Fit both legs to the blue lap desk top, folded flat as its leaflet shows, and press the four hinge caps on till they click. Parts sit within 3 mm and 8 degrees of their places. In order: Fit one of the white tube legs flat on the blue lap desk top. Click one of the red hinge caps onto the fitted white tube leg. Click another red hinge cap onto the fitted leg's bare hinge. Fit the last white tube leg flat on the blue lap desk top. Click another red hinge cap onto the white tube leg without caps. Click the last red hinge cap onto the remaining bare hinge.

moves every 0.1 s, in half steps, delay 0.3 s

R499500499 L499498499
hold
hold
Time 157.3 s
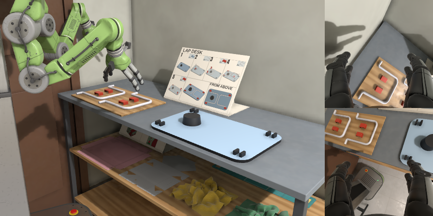C519 R460582560509585553590516459126t518426647i518574647m482574647r482426647e389569517 L405572723532586540594476478126t518574647i518426647m482426647r482574647e369565639

L499498496
hold
hold
hold
hold
L499498499
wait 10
B500497502
B502489506
B504478512
R503500492 B506467518
B507457523
B509448527
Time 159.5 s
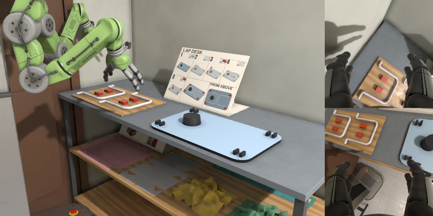C519 R461582560509585552590515460126t518426647i518574647m482574647r482426647e393569514 L404573722532586540595475479126t518574647i518426647m482426647r482574647e370565635

B511442531
B512438534
B513435536
B513433537
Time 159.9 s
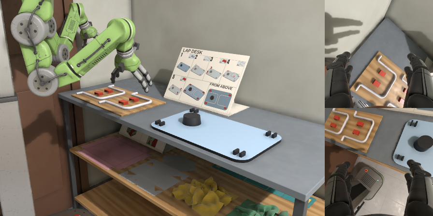C519 R473582550505585553593516466126t518426647i518574647m482574647r482426647e409569500 L405572708529586543596475485126t518574647i518426647m482426647r482574647e377565619

B513434536
B512437534
B511442531
B509449528
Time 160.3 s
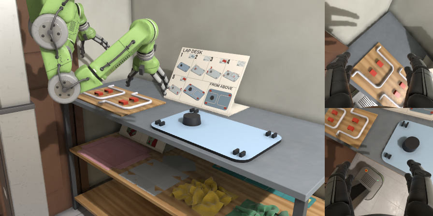C519 R490582540499585553596516477126t518426647i518574647m482574647r482426647e432569483 L406572690524586545597475496126t518574647i518426647m482426647r482574647e387565598

B507457524
R494498503 B506466519
B504476513
B502488507
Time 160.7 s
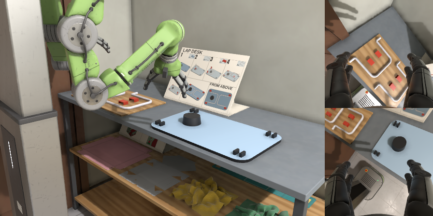C519 R507582532494584553598516485126t518426647i518574647m482574647r482426647e451569471 L409572673519586548597476504126t518574647i518426647m482426647r482574647e397565582

hold
hold
hold
hold
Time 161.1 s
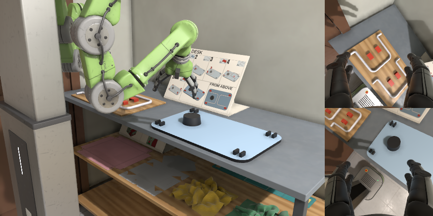C519 R512582529492584553598516488126t518426647i518574647m482574647r482426647e457569468 L410572668518586548597476507126t518574647i518426647m482426647r482574647e400565578

hold
hold
hold
hold
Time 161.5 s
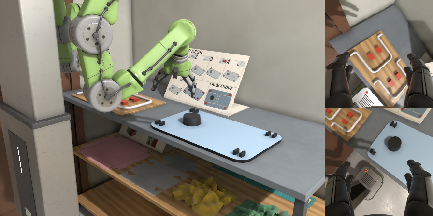C519 R511582531493585553598516488126t518426647i518574647m482574647r482426647e457569468 L409573669518586548597475507126t518574647i518426647m482426647r482574647e400565578

hold
R510498504499492493500t500503500i500497500m500497500r500503500 L503504497497490494500t500497500i500504500m500504500r500496500
R525498509497484486500t500509500i500491500m500491500r500509500 L511510494496476487500t500491500i500509500m500509500r500491500
R544498516496472476500t500512500i500488500m500488500r500512500 L518516493493462479500t500488500i500512500m500512500r500488500
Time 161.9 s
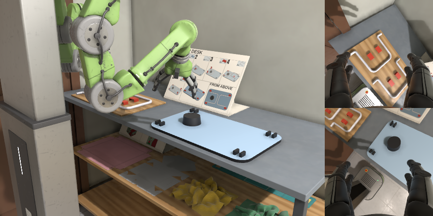C519 R512582530493585553598516488126t518426647i518574647m482574647r482426647e457569468 L410572669518586548597476507126t518574647i518426647m482426647r482574647e400565578

R556498520495460469500t500510500i500489500m500489500r500511500 L523518492490452473500t500490500i500511500m500511500r500489500
R565496523493452465500t500507500i500489500m500489500r500511500 L523518492489446469500t500493500i500511500m500511500r500489500
R565496523492450463500t500506500i500489500m500489500r500511500 L521518493489444469500t500494500i500511500m500511500r500489500
R561496525490450462500t500505500i500489500m500489500r500511500 L521518493489444469500t500495500i500511500m500511500r500489500
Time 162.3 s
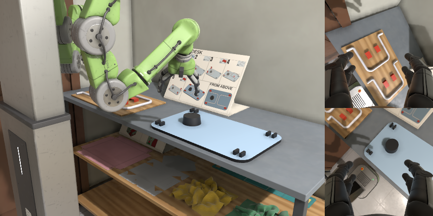C519 R518582533496587550600503503111t518437647i518563647m482563647r482437647e466569472 L412575668518586548590466528111t518563647i518437647m482437647r482563647e402567575

R558494522489448463500t500506500i500489500m500489500r500511500 L520518492486444469500t500494500i500511500m500511500r500489500
R563494519488450465500t500507500i500489496m500489496r500511496 L518518493483444472500t500493500i500511495m500511495r500489495
R569496519488452467500t500508500i500489491m500489491r500511491 L520518495480444474500t500492500i500511491m500511491r500489491
R573496515488450467500t500509499i500488485m500488485r500512485 L520518495476444479500t500491499i500512485m500512485r500488485
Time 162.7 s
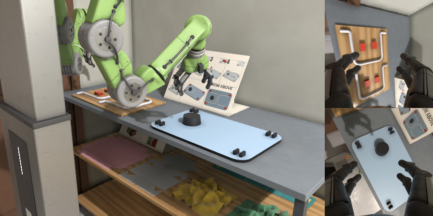C519 R532582538501590543589480540090t518444647i518550647m482550647r482450647e477567478 L417579667518586548562452563090t518556647i518450647m482450647r482550647e403568573

R572494505486448466500t500509495i500489487m500489487r500511487 L521516496472446483500t500491496i500511488m500511488r500489488
R571494492485446467500t500509492i500490492m500490492r500510492 L520514495469446486500t500491492i500511493m500511493r500489493
R568492484483446469500t500509489i500490497m500490497r500510497 L518514496469446488500t500491489i500510498m500510498r500490498
R562492472482446470500t500512488i500494499m500494499r500506499 L518514496470444490500t500488487i500506499m500506499r500494499
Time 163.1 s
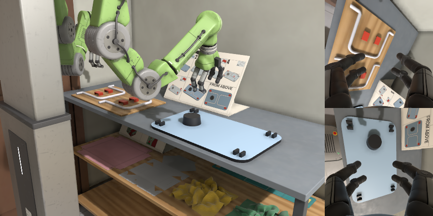C519 R547581542508593536562467571064t518455646i518534636m482534636r482466636e487563485 L421584666515590541522457587064t518545646i518466635m482466635r482534635e405567576

R561492462479446470500t500510492i500495500m500495500r500505500 L518516496472444494500t500490491i500504499m500504499r500496499
R558492454479446473500t500508496 L518516496472444497500t500492496
R556492448479448476500t500506499 L520514495472444500500t500494499
R547494448478448477500t500505499 L520514495473444501500t500495500i500501500m500501500r500499500
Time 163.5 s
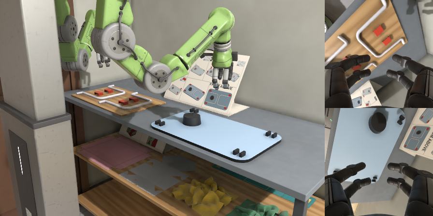C519 R561580538516594529521468592040t518469633i518524630m482524630r482476630e494559487 L425587665509596525481477596040t518531633i518476631m482476631r482524631e408563584

R540494449476446476500 L518514496477448503500
R540494447475446477500 L514514497483460503500
R543492444473446479500t500501500 L513510496489472503500
R540492447473448481500 L507504496493486501500
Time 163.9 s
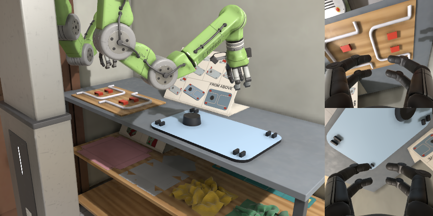C519 R572579528522595521479483596030t518476631i518522631m482522631r482478631e497557486 L429591664503600507444495583031t518524631i518477630m482477630r482523630e412559591

R537494452475454483500
R530494462482466487500 L497498497500500500500
R520496472489480491500
R509498486493490496500 L499498499
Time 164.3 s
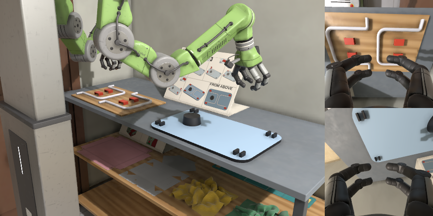C519 R581578517529595514443506582029t518477630i518522631m482522631r482478631e499554484 L431593664500600500430500571029t518523631i518477630m482477630r482523630e414557593

hold
R499498499500500500500
hold
hold
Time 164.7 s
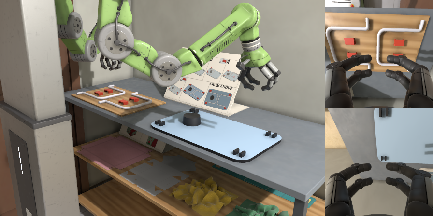C519 R585577512532594510433515572029t518478630i518522631m482522631r482478631e500554484 L431593664500600500430500571029t518523631i518477630m482477630r482523630e414557593

hold
L499496496
R499498496 L497496494
hold
R497500497
hold
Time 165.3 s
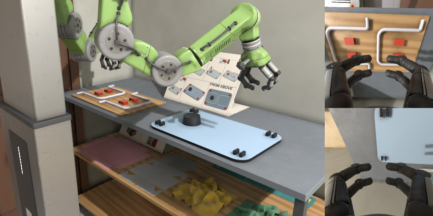C519 R585577512532594511433515572029t518478630i518522631m482522631r482478631e500554484 L431593663500600500430500572029t518523631i518477630m482477630r482523630e414557593

hold
R499502499 L500502497
R500512497e500508500 L500512497e501516501
R500528497e500524500 L499526499e501532504
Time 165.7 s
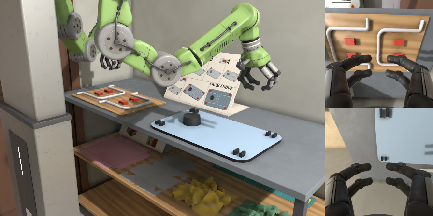C519 R585577512532594511433515573029t518478630i518522631m482522631r482478631e500554484 L431593663500600500430500572029t518523631i518477630m482477630r482523630e413557593

R500542497e500542500 L499542499e500544503
R499552499e500550500 L500552500e500548500
R499556499e497552500 L500556497e501550499
R499552499e499550501 L500550497e500550500
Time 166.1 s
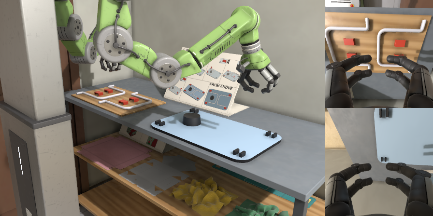C519 R585582512532594511433515572029t518478630i518522631m482522631r482478631e500559484 L431597663500600500430500572029t518523631i518477630m482477630r482523630e413563593

R499548499e500548500 L499546499e500548500
R499544499e501548501 L499544499e501546501
R499544499e501548501 L499544499e501544501
R500542497e501544501 L499542499e501544501
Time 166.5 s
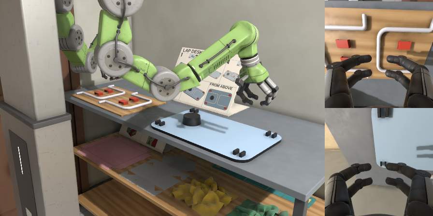C519 R585593512532594510433515573029t518478630i518522631m482522631r482478631e499569484 L431609663500600500430500572029t518523631i518477630m482477630r482523630e413573593

R500540497e501542501 L499540499e501544501
R499534499e504540501 L499532499e501540504
R499520499e504528501 L500518497e501528504
hold
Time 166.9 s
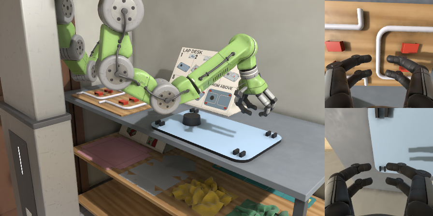C519 R585603512532594511433515573029t518478630i518522631m482522631r482478631e499579484 L431619663500600500430500572029t518523631i518477630m482477630r482523630e413583593

hold
hold
L497500497
hold
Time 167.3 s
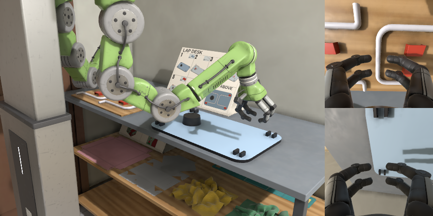C519 R585606512532594511433515572029t518478630i518522631m482522631r482478631e500582484 L431622663500600500430500572029t518523631i518477630m482477630r482523630e414586593

L499504499
L500514497
L500528497
L503540497
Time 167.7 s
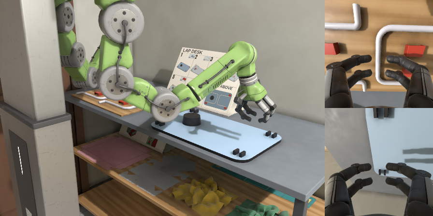C519 R585606512532594511433515573029t518478630i518522631m482522631r482478631e500582484 L431622663500600500430500572029t518523631i518477630m482477630r482523630e414587593

L503540497
L501534499
L499522499t500496500i500505500m500505500r500495500
L499512499
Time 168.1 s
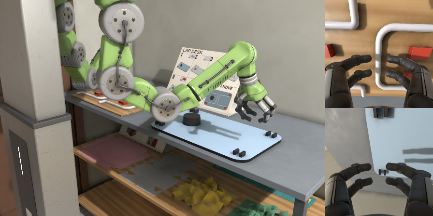C519 R585606512532594511433515573029t518478630i518522631m482522631r482478631e500582484 L431629663500600500430500572029t518523631i518477630m482477630r482523630e413588591

L499510496
Lt500497501i500504501m500504501r500496501
Li500504501m500504501r500496501
Lt500497501i500504501m500504501r500496501
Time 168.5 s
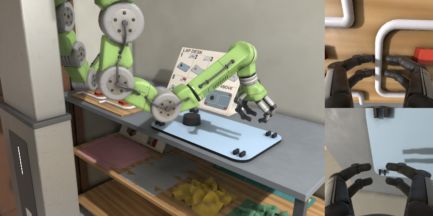C519 R585606511532594511433515573029t518478630i518522631m482522631r482478631e500582484 L432632664500600501430500572022t518520630i518481630m482481630r482519630e413589591

Lt500497500i500504500m500505500r500495500
Lt500496500i500504500m500505500r500495500
Li500504500m500500501r500498500
Lt500496500i500499500m500499500r500501500
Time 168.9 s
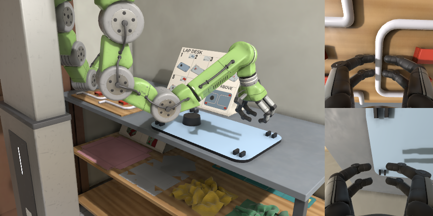C519 R585606512532594511433515573029t518478630i518522631m482522631r482478631e500582484 L432632664500600501430499572016t518517630i518485630m482485630r482515630e413589591

Lt500499499i500503498m500504498r500496498
Lt500494496i500512494m500513493r500487493
Lt500489493i500520488m500521488r500480488
L497502494t500488492i500521487m500522486r500478486
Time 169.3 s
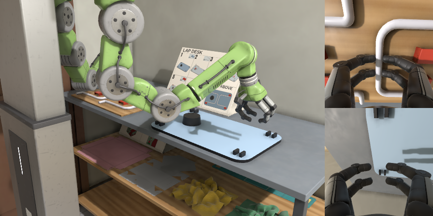C519 R585606512532594511433515573029t518478630i518522631m482522631r482478631e500582484 L432632664500600501430499572011t518513630i518486630m482486630r482513630e413589591

L497488494t500488493m500520488r500479487
L499466496i500519488
L499440499i500519489
L500430497
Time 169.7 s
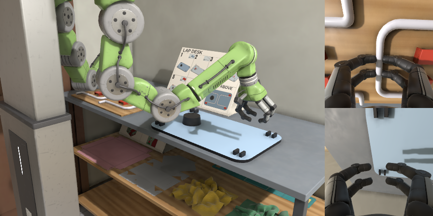C519 R585606512532594510433515573029t518478630i518522631m482522631r482478631e500582484 L432632663500600500430500572008t518513629i518489628m482489629r482512629e413589591

L503434497
L507442496t500487491i500517490r500477485
L510442493t500486490m500518490r500477484
L527440485
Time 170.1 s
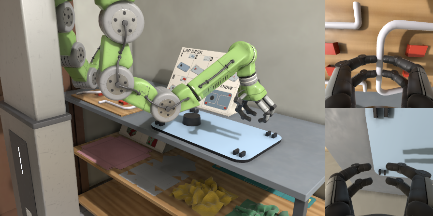C519 R585606512532594510433515573029t518478630i518522631m482522631r482478631e500582484 L432620663500600500430500572007t518514630i518490628m482490628r482513631e414585593

L554440472
L578454460
Re501502501 L592474454e536468476
L598490451t500486489i500516491m500517491r500477482
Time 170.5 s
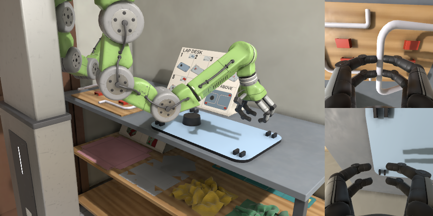C519 R585606512532594510433515573029t518478630i518522631m482522631r482478631e500582484 L438608660500600500430500572007t518514630i518490628m482490628r482513631e416574591

L598496451
L597498453
L597496453
L597496450
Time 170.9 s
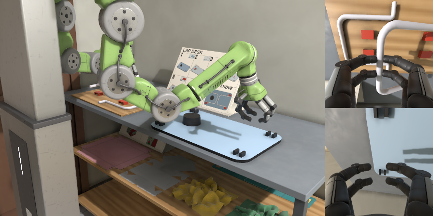C519 R585606512532594510433515573029t518478630i518522631m482522631r482478631e500582484 L458606650500600500430500572007t518514630i518490628m482490628r482513631e424570587

L595498446
L590498440
L583498433i500516492m500517492r500476482
L577496424
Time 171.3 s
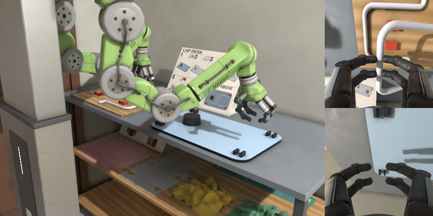C519 R585606512532594510433515573029t518478630i518522631m482522631r482478631e500583484 L479605640500600500430500572007t518514630i518490628m482490628r482513631e433570584

L570496417
L563498413
L560498410
L559496409
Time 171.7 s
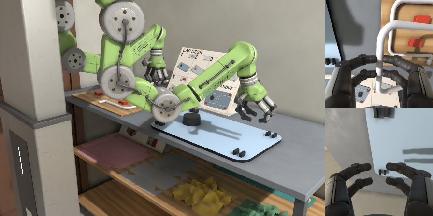C519 R585606512532594510433515573029t518478630i518522631m482522631r482478631e500583484 L496605625500600500430500572007t518513630i518490628m482490628r482513631e441571578

L559498409
L559498409t500486488i500515493m500516493r500476481
L557498410
L557496410
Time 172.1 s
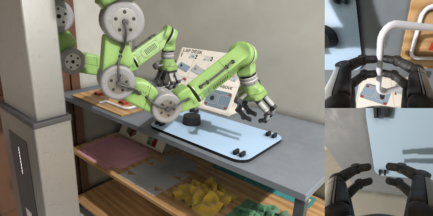C519 R585606512532594511433515573029t518478630i518522631m482522631r482478631e500583484 L509605605500600500430500572007t518513630i518490628m482490628r482513631e446571570

L559498409
L559498409
L557498410
L559496411
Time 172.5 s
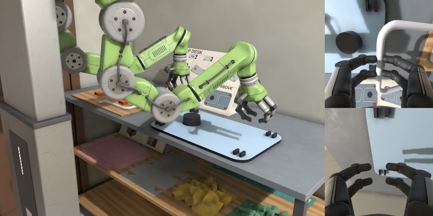C519 R585606512532594511433515573029t518478630i518522631m482522631r482478631e500583484 L522605586500600500430500572007t518513630i518490628m482489628r482513631e454570563

L559496411
L556498411
L555500413
L547506425
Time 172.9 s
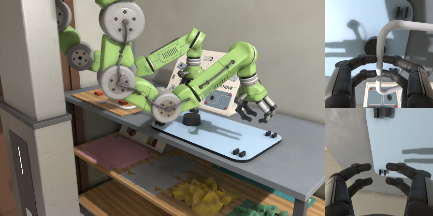C519 R585606512532594511433515573029t518478630i518522631m482522631r482478631e500583484 L535606567499600500430499572007t518513630i518490628m482489628r482513631e463569555

L539514440
L523524463t500486488i500515494m500516493r500476480
L509526483
L499520499
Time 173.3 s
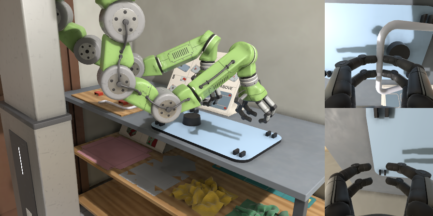C519 R585606511532594511433515573029t518478630i518522631m482522631r482478631e500583484 L546608551499600500430499572007t518513630i518490628m482489628r482513631e471565548

hold
hold
hold
hold
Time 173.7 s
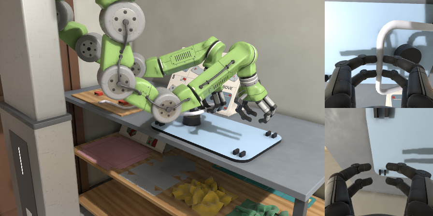C519 R585606512532594511433515573029t518478630i518522631m482522631r482478631e500583484 L547612549500600500430500572007t518513630i518490628m482489628r482513630e471565547

hold
hold
L494498503
hold
